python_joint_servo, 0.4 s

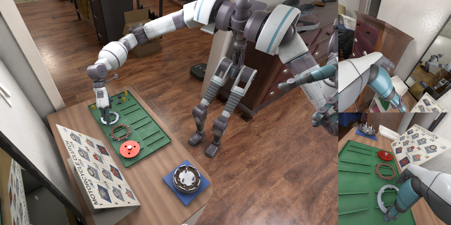R joints 67 56 -47 85 89 -56 -33, 756 -371 49, -5 6 -100, 70 72 1, 73, tips 21 -7 154, 21 118 156, 9 55 93. L joints 47 56 24 138 52 -91 94, 598 408 558, 67 -50 -54, -64 -76 -9, 119, tips 21 13 152, 30 -130 154, 6 -130 154. Torso joints 449. Base. Camera 1135 363 899, -54 -41 -73, -64 76 5
right.servo_j([1.167, 0.981, -0.819, 1.476, 1.545, -0.978, -0.579])
right.gripper.move(0.073)
right.move_thumb(0.021, -0.007, 0.154)
right.move_index(0.021, 0.118, 0.156)
right.move_middle(0.009, 0.055, 0.093)
left.servo_j([0.820, 0.983, 0.422, 2.406, 0.905, -1.588, 1.634])
left.gripper.move(0.119)
left.move_thumb(0.021, 0.013, 0.152)
left.move_index(0.030, -0.130, 0.154)
left.move_middle(0.006, -0.130, 0.154)
torso.move(0.449)
base.move(0.000, 0.000, 0.000)

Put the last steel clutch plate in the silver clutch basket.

right.servo_j([1.151, 0.967, -0.820, 1.455, 1.542, -0.962, -0.601])
right.gripper.move(0.076)
right.move_thumb(0.021, -0.009, 0.154)
right.move_index(0.021, 0.124, 0.154)
